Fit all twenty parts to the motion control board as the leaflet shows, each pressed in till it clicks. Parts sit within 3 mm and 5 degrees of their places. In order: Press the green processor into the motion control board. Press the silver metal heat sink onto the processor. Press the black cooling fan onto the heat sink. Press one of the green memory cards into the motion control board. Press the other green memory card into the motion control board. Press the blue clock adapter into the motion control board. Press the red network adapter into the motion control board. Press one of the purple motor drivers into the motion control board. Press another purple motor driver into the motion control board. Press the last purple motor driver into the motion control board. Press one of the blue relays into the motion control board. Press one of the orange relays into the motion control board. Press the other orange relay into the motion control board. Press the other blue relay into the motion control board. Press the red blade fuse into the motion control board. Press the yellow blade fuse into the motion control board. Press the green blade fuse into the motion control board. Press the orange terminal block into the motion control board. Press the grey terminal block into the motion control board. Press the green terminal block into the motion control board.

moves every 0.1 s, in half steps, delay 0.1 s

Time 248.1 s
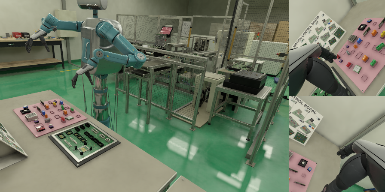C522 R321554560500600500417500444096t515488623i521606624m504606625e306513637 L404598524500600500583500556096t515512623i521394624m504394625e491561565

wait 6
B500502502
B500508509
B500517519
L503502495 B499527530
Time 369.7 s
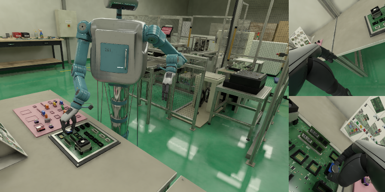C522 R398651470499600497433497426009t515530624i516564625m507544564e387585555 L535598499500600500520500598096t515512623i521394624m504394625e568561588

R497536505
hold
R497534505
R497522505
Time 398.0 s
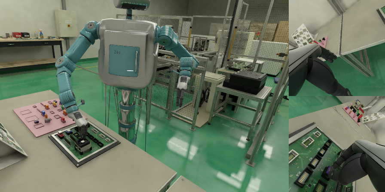C522 R423646453503600498571497430001t515535624i516556626m506545563e377569529 L553598482500600500521500598096t515512623i521394624m504394625e586561571

R498500501
hold
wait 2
R501502497
R501504497t502513496i503485494
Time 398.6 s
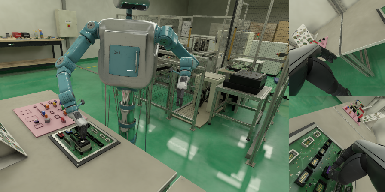C522 R423646453503600498571497430001t515535624i516556626m506545563e377569529 L553598482500600500521500598096t515512623i521394624m504394625e586561571

R501506497
R500508500
R500508500
R500510500
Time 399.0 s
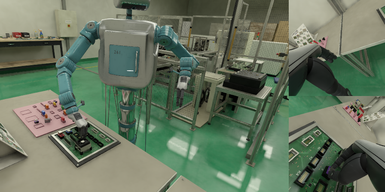C522 R423647453503600498571497430001t515534624i517556626m506545563e378570529 L553598482500600500521500598096t515512623i521394624m504394625e586561571

R501514502
R499520504
R500530506
R500536506
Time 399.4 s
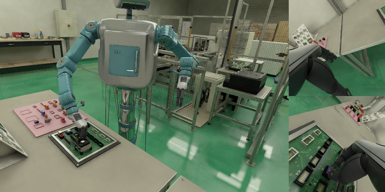C522 R423648453503600497571496430001t515534624i517555625m506545563e379570529 L553598482500600500521500598096t515512623i521394624m504394625e586561571

R500536508
R499534509
R498524507
R500512506
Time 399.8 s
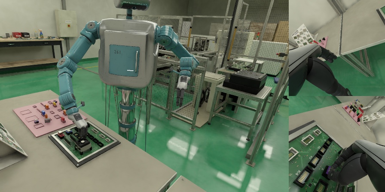C522 R423648453503600497571496430002t516533624i517555625m506545563e380570528 L553598482500600500521500598096t515512623i521394624m504394625e586561571

R499502504
R499494504
R501494502
hold
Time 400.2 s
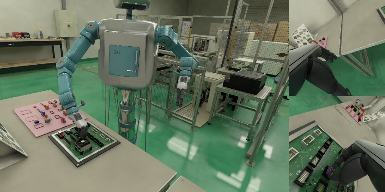C522 R423648453502600498571497430002t516534624i517555625m506545563e378570529 L553598481500600500521500598096t515512623i521394624m504394625e586561571

hold
R500498500
R500502500t501511497i501489496
Rt500504499i500496499
R500502500t500499500i500501500
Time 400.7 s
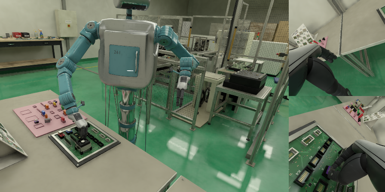C522 R423648453503600498571497430002t516533624i517555625m506545563e379570529 L553598482500600500521500598096t515512623i521394624m504394625e586561571

Rt500499500i500501500
Rt500498500i500502500
Rt500498500i500502500
Rt500496500i500504500
Rt500496500
hold
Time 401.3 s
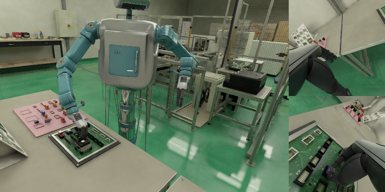C522 R423648453503600498571497430006t515531624i517558626m506545563e379570529 L553598482500600500521500598096t515512623i521394624m504394625e586561571

Rt500501500i499503500m500499503
R500496500t500503500m500500504
R500480500m500497506
R500462500i499501500m500499507
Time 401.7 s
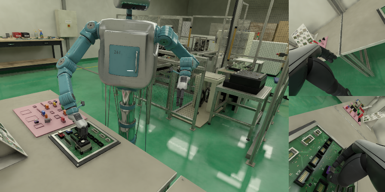C522 R423648453503600498571497430010t515529624i516562626m506544565e379570529 L553598482500600500521500598096t515512623i521394624m504394625e586561571

R500446500m500500505
R500438500m500501504e466474500
R499446498
R500462500m500500502
